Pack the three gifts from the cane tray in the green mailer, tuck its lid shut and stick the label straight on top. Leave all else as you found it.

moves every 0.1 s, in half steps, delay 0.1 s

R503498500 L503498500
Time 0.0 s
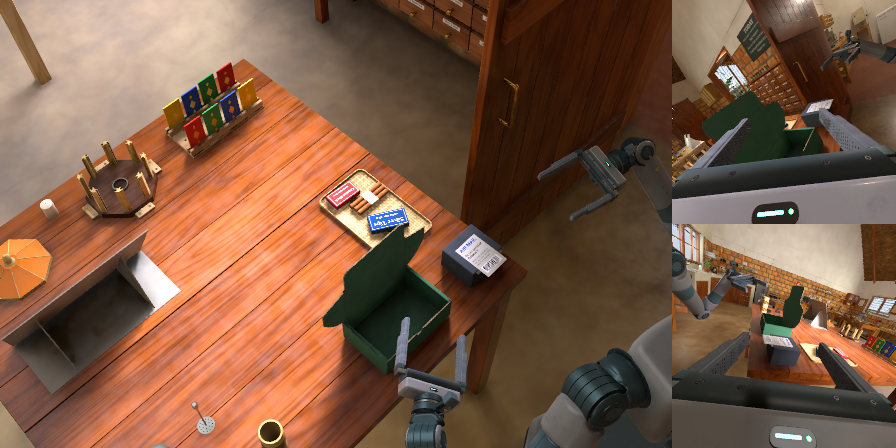C556 R621917547413507452452486586128e727969537 L534902448513507599591539485128e557969349

R503496500 L503494500
R503490500e500490500 L503488500e500490500
R503480500e498482499 L503478500e500480500
R504468498e498470499 L504468498e502470501
R504458498e498460499 L504458498e500460500
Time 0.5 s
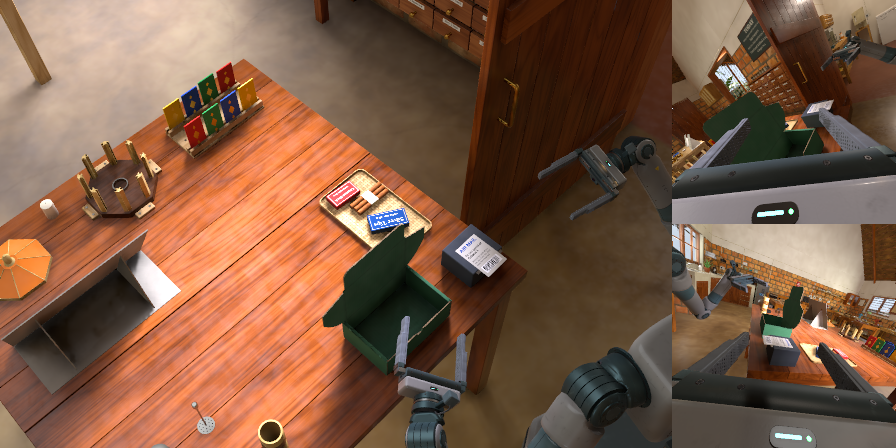C556 R621915547413507452452487586128e727967537 L534900448513507599591539485128e557967349

R501448498e499450502 L502448497e497450500
R501438498e499444504 L503438500e493442500
R503436500e498442506 L503436500e491440499
R503440500e498446503 L503440500e493444500
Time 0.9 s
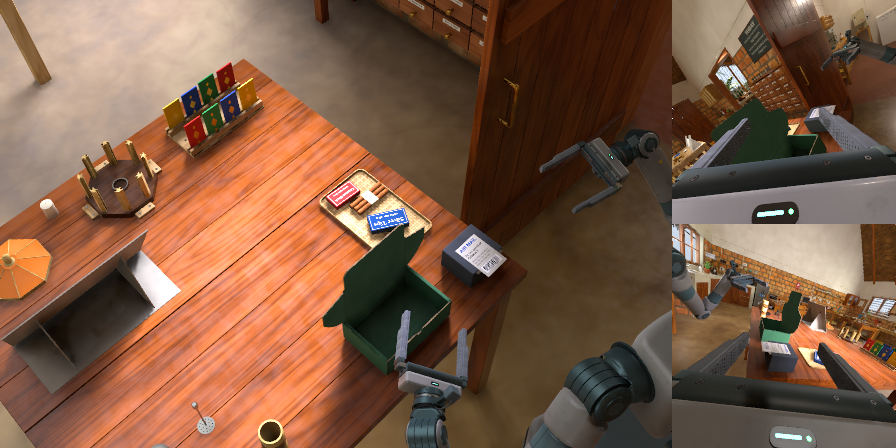C556 R621907547413507452452487586128e726959537 L534892448514507599591539485128e556959349

R503446500e499448502 L503444500e497448500
R503446500e498448499 L503446500e499448502
R504446498e500448500 L503446500e500448500
R504448498e498450499 L503448500e502450501
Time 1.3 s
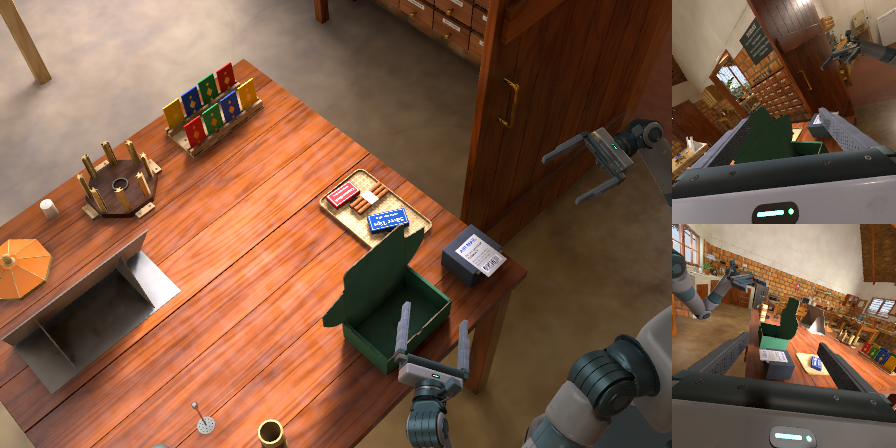C556 R621898547413507452452487586128e726950538 L534882448514507599591539485128e556950349

R504446498e500448500 L504446498e500448500
R503444500e499446502 L504444498e497446500
R503444500e499446502 L502444497e497446500
R503448500e498448499 L501448498e500448500
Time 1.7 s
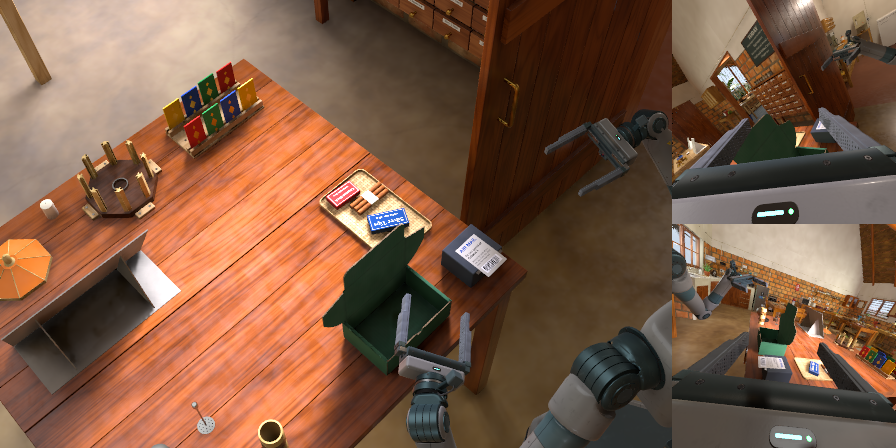C556 R621888547413507452452487586128e726941538 L534873448514507599591539485128e556941349

R501446498e498448499 L503446500e500448500
R501448498e498448499 L503446500e500448500
R503444500e500448500 L503444500e497446500
R504448498e500448500 L503446500e499448502
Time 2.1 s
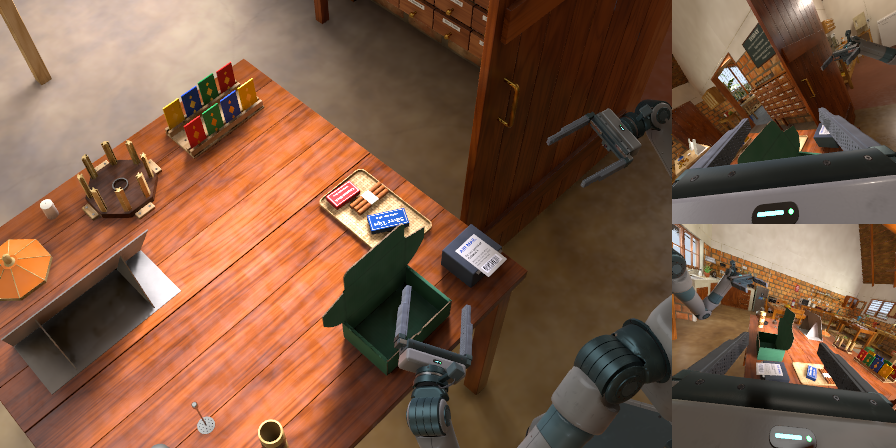C556 R621879547413507452452487586128e726932538 L534865448514507599591539485128e556932349

R504446498e500448500 L504446498e499448502
R504448498e498450499 L504448498e502450501
R503448500e498450499 L504448498e502450501
R503446500e497448500 L503444500e500446500
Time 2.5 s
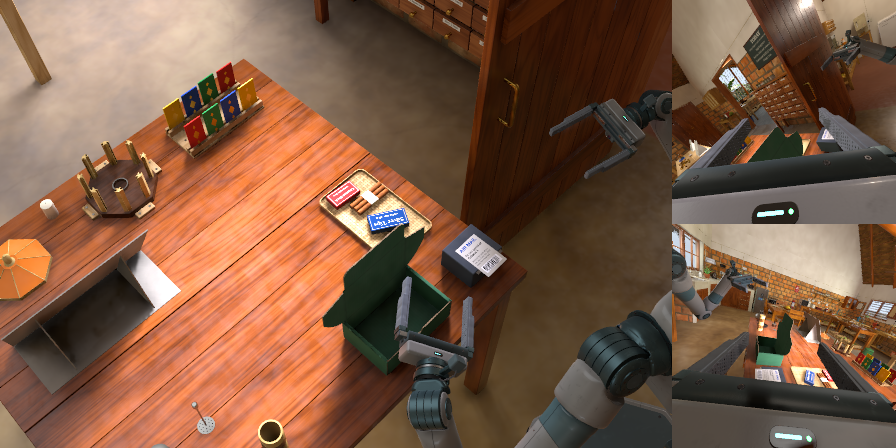C556 R621871547413507452452487586128e726923538 L534856448514507599591539485128e556923349

R503444500e499446502 L503442500e497444500
R503446500e500446500 L503446500e500446500
R504446498e500448500 L504446498e502448501
R504446498e500448500 L504446498e500448500
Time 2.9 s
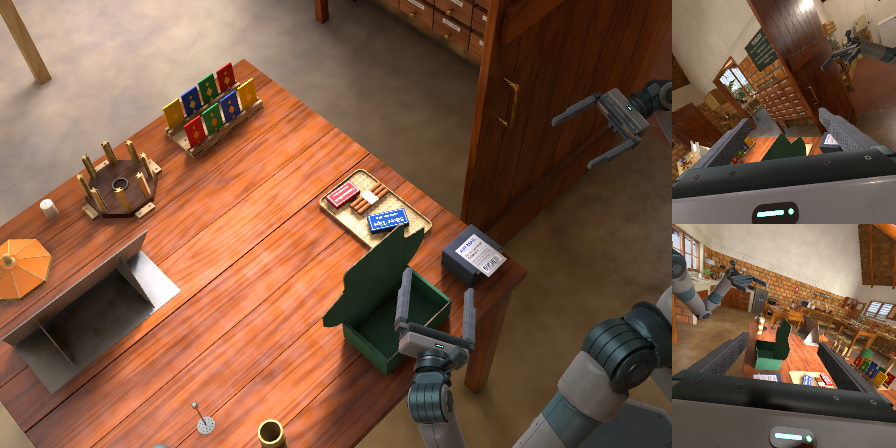C556 R621861547413507452452487586128e726914538 L534846448514507599591539485128e556914349

R504446498e500448500 L504446498e499448502
R503450500e498450499 L503450500e502450501
R503456500e501454496 L503456500e506454502
R503466500e499462494 L503466500e508464503
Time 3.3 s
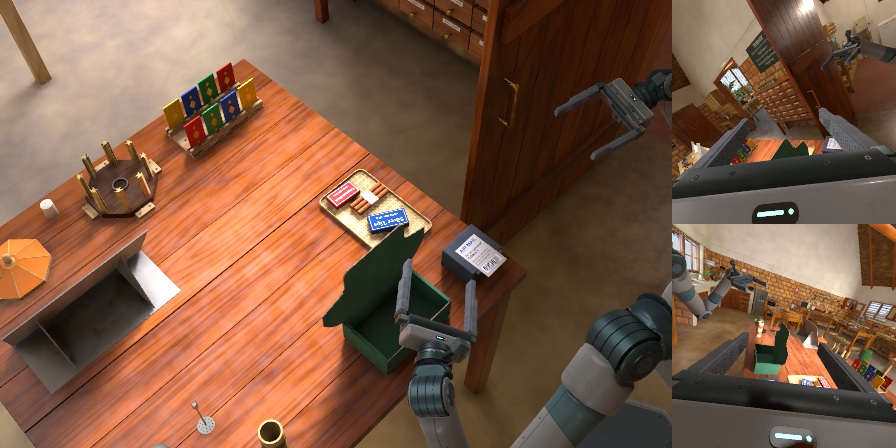C556 R621853547413507452452487586128e726905538 L534838448514507599591539485128e556905349

R504478498e501476496 L504476498e504476501
R504488498
hold
hold
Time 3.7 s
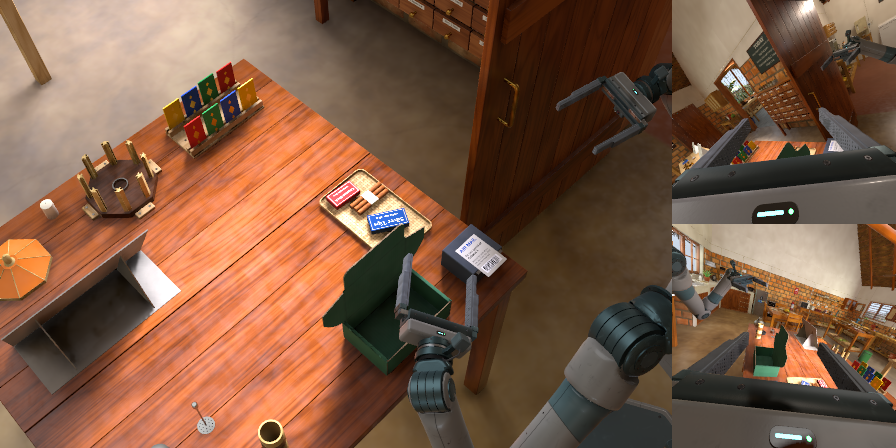C556 R621849547413507452452487586128e727900537 L534834448514507599591539485128e557900349

R503496500
hold
hold
B501501501
B504506505
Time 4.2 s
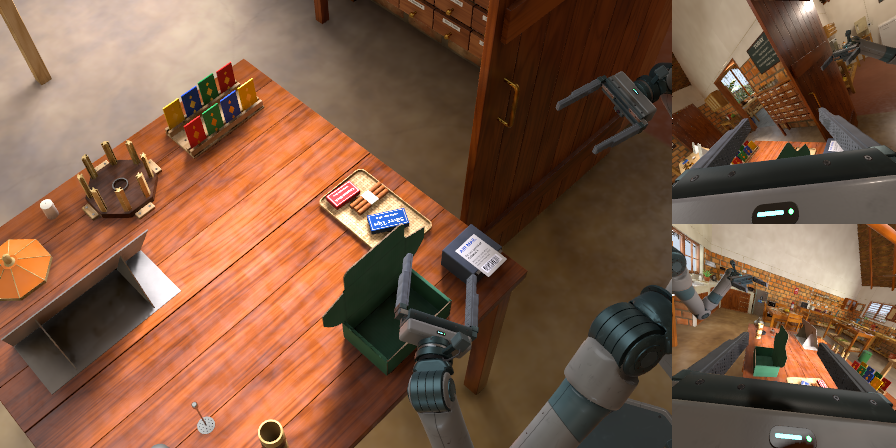C556 R621848547413507452452487586128e727900537 L534833448513507599591539485128e557900349

B511513511
B518522518
B524531525
B529539530
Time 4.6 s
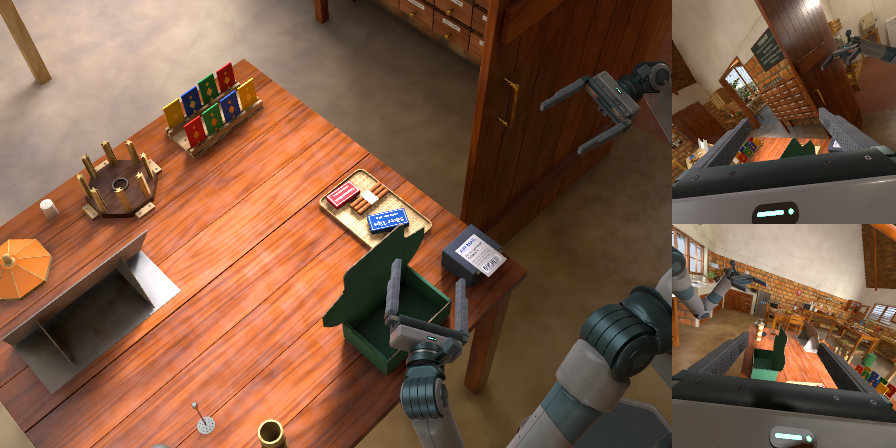C556 R608848547414507449448486585128e716900540 L526833444509507599591539489128e553900347

B533544535
B536549540
B539552543
B541554544
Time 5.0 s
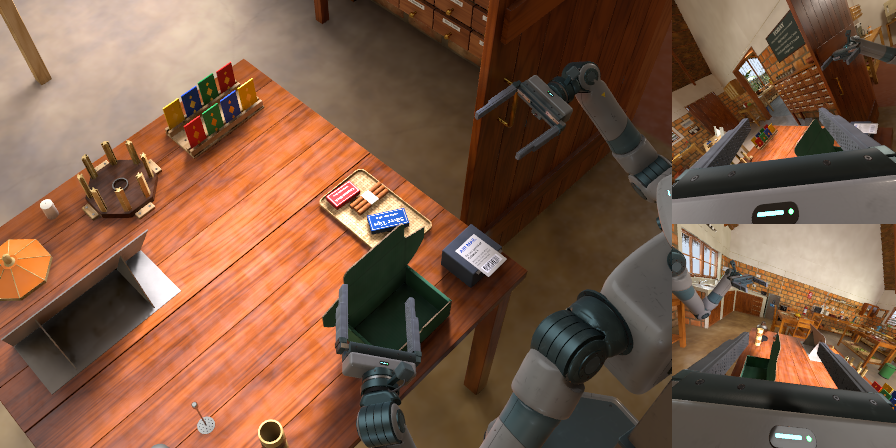C556 R569848543421507440439487578128e681900547 L499833432499507600592539499128e538900338

B541555544
B540554543
B538551541
B535547538
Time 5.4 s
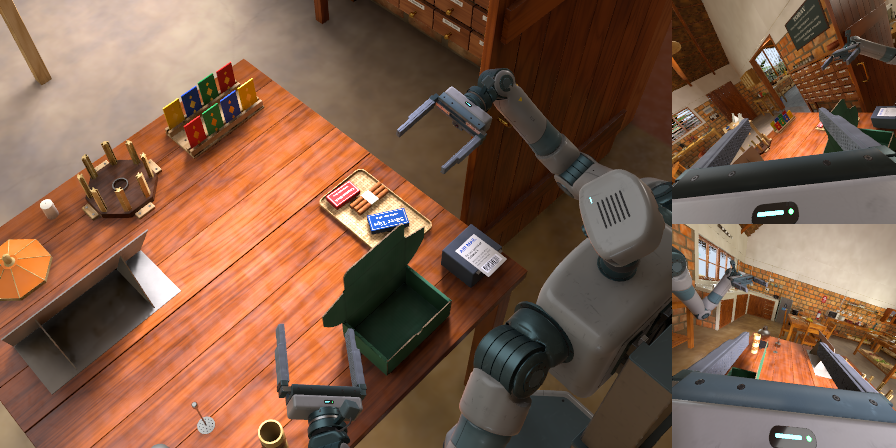C556 R525849532429507430430487570128e635900551 L469834413486507599592539510128e520900325

B531541534
B526534529
B521527523
B515519515
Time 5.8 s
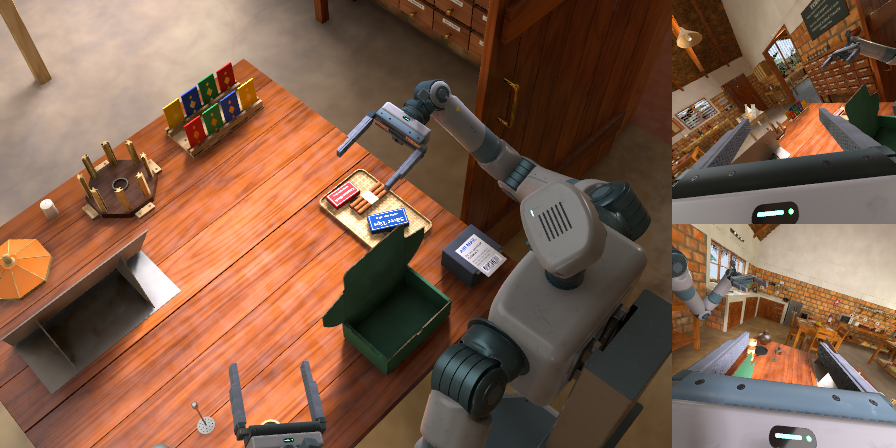C556 R494848520436507423423487563128e599900550 L449834396477507597590539519128e508900314

B508510508
hold
hold
hold
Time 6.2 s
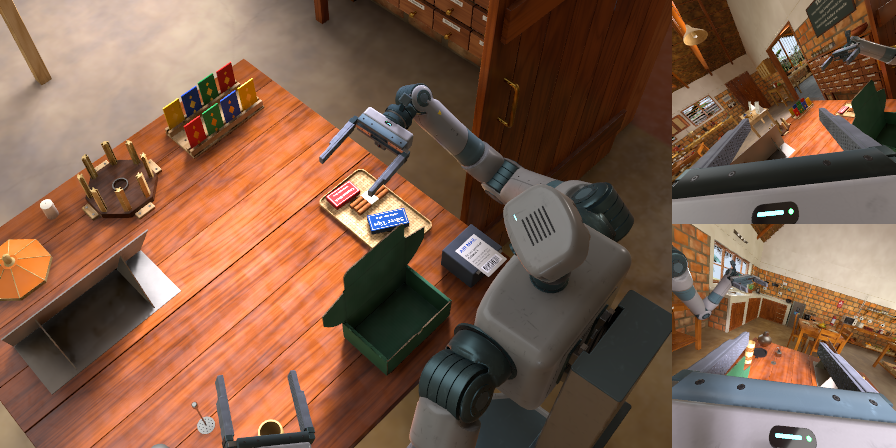C556 R487848518438507422422487561128e589900549 L446833393474507596590539521128e505900310

hold
hold
hold
hold
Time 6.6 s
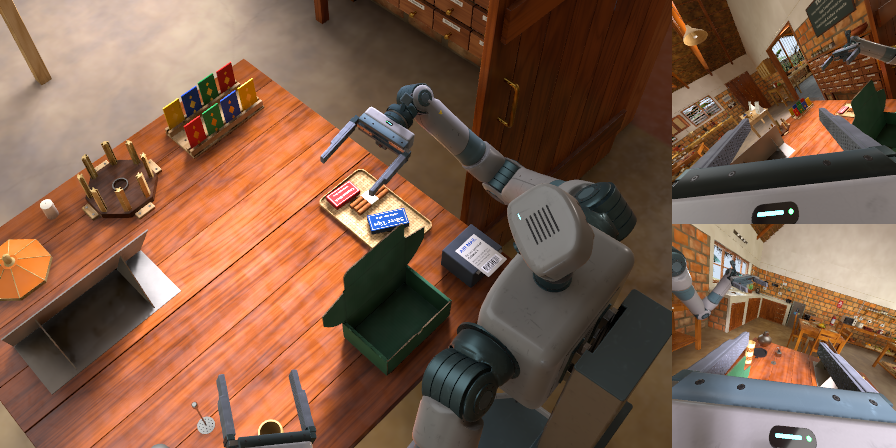C556 R487848518438507422422487561128e589900549 L445833393474507596590539521128e505900310

hold
hold
L503498502
L501500506499502502500
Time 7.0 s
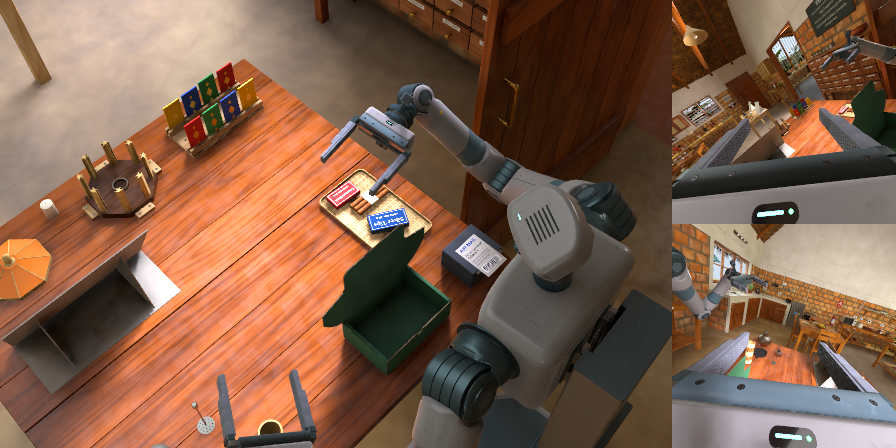C556 R487848518438507422422487561128e589900549 L446833393474507596590539521128e505900310

L499502512498504506500
R503498500 L499504522498506510500
L498506530494506515500e476504517
L498508538493508517500e469504520
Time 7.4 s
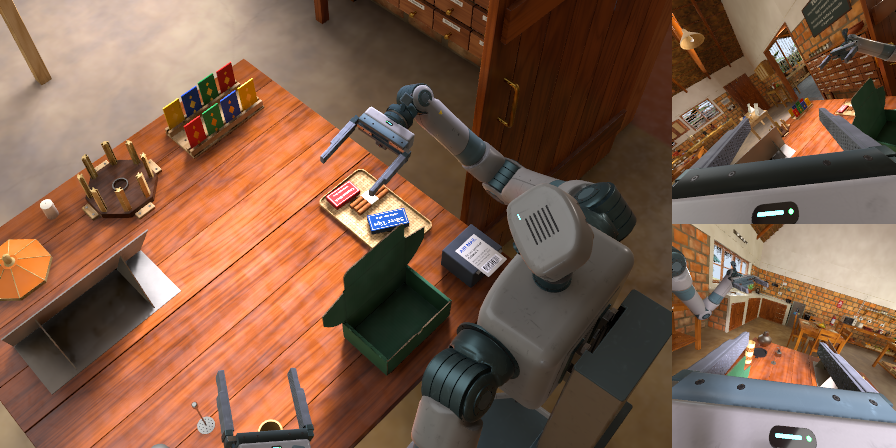C556 R487848518438507422422487561128e589900549 L445834395476507597589542518128e503900311

L497510547492510521500e461502524
L496512554492514526500e458502525
L498512562489516529500e453500528
L501514569489516534500e450498533
